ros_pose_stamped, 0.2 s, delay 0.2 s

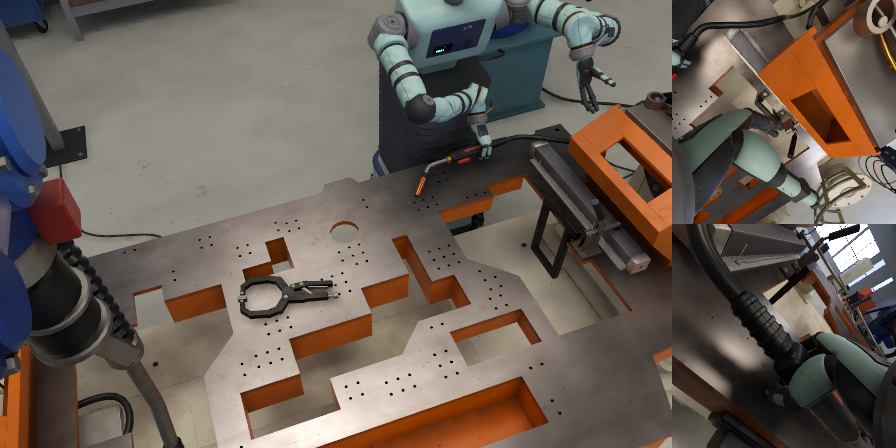R 400 7 16, -1 -8 -100, 100 -3 -1, 14, tips 13 21 102, 18 53 102, 3 42 103. L 676 179 403, 95 15 -26, 25 9 96, 81, tips 13 10 103, 18 -89 104, 3 -89 105. Base. Camera 1758 -837 1435, -65 15 -75, 29 95 -6
right_pose: {position: {x: 0.4003, y: 0.0067, z: 0.0160}, orientation: {x: 0.717, y: 0.696, z: -0.031, w: 0.024}}
right_gripper: {position: 0.0136}
right_thumb: {thumb_x: 0.0133, thumb_y: 0.0213, thumb_z: 0.1022}
right_index: {index_x: 0.0175, index_y: 0.0528, index_z: 0.1024}
right_middle: {middle_x: 0.0027, middle_y: 0.0423, middle_z: 0.1034}
left_pose: {position: {x: 0.6765, y: 0.1795, z: 0.4028}, orientation: {x: 0.502, y: 0.614, z: 0.453, w: 0.407}}
left_gripper: {position: 0.0806}
left_thumb: {thumb_x: 0.0126, thumb_y: 0.0104, thumb_z: 0.1033}
left_index: {index_x: 0.0181, index_y: -0.0893, index_z: 0.1042}
left_middle: {middle_x: 0.0030, middle_y: -0.0894, middle_z: 0.1053}
base: {forward: 0.0000, left: 0.0000, turn_left: 0.000}

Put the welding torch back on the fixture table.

right_pose: {position: {x: 0.4000, y: 0.0067, z: 0.0184}, orientation: {x: 0.720, y: 0.693, z: -0.031, w: 0.028}}
right_gripper: {position: 0.0761}
right_thumb: {thumb_x: 0.0132, thumb_y: -0.0040, thumb_z: 0.1038}
right_index: {index_x: 0.0175, index_y: 0.0822, index_z: 0.1048}
right_middle: {middle_x: 0.0046, middle_y: 0.0871, middle_z: 0.1010}
left_pose: {position: {x: 0.6761, y: 0.1794, z: 0.4032}, orientation: {x: 0.502, y: 0.614, z: 0.453, w: 0.407}}
left_thumb: {thumb_x: 0.0126, thumb_y: 0.0108, thumb_z: 0.1034}
left_index: {index_x: 0.0181, index_y: -0.0894, index_z: 0.1043}
left_middle: {middle_x: 0.0030, middle_y: -0.0896, middle_z: 0.1053}
